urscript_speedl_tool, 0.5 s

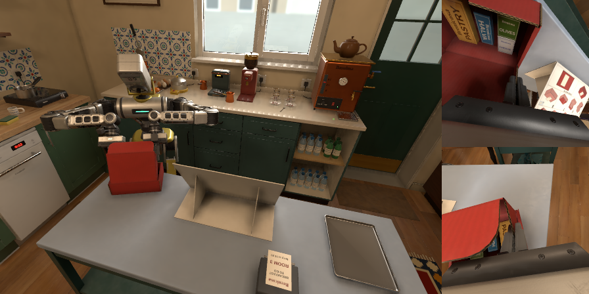R -502 628 823, 8 74 -67, -99 1 -12, 2. L -298 624 853, 11 74 -67, 98 1 17, 2. Base. Camera 800, 1 54 84, 100 -3 0

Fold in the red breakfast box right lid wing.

speedl(in_tool([-0.077, -0.001, 0.020, 0.03, 0.77, 0.01]), a=5) # right
rq_move(255) # right
speedl(in_tool([0.078, -0.001, 0.019, 0.02, -0.77, -0.01]), a=5) # left
rq_move(255) # left
set_base([0.000, 0.000, 0.000])
